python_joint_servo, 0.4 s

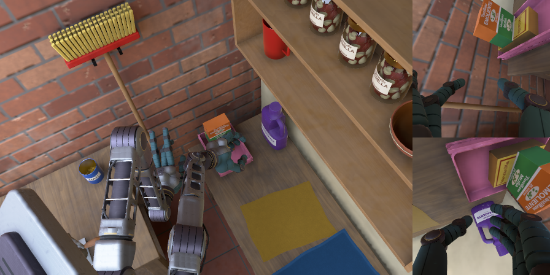R joints -56 100 3 43 -79 38 35, 681 651 162, 68 24 -69, 5 93 37, 48, tips 0 -39 232, 37 36 234, 0 36 234, -37 36 234. L joints 59 61 -8 120 -5 -96 16, 412 804 148, 54 81 -23, 18 -38 -91, 90, tips 0 61 232, 37 -164 207, 0 -58 235, -37 -164 207. Torso joints 90. Camera 338 -171 1798, 12 50 -85, 89 -44 -13
right.servo_j([-0.979, 1.748, 0.056, 0.747, -1.377, 0.666, 0.610])
right.gripper.move(0.048)
right.move_thumb(0.000, -0.039, 0.232)
right.move_index(0.037, 0.036, 0.234)
right.move_middle(0.000, 0.036, 0.234)
right.move_ring(-0.037, 0.036, 0.234)
left.servo_j([1.025, 1.067, -0.135, 2.099, -0.082, -1.668, 0.287])
left.gripper.move(0.090)
left.move_thumb(0.000, 0.061, 0.232)
left.move_index(0.037, -0.164, 0.207)
left.move_middle(0.000, -0.058, 0.235)
left.move_ring(-0.037, -0.164, 0.207)
torso.move(0.090)

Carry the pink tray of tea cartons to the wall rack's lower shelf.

right.servo_j([-0.977, 1.735, 0.063, 0.760, -1.384, 0.670, 0.612])
right.move_index(0.037, 0.037, 0.234)
right.move_middle(0.000, 0.037, 0.234)
right.move_ring(-0.037, 0.037, 0.234)
left.servo_j([1.023, 1.052, -0.134, 2.113, -0.082, -1.664, 0.285])
left.move_index(0.037, -0.165, 0.207)
left.move_middle(0.000, -0.058, 0.234)
left.move_ring(-0.037, -0.165, 0.207)
torso.move(0.045)
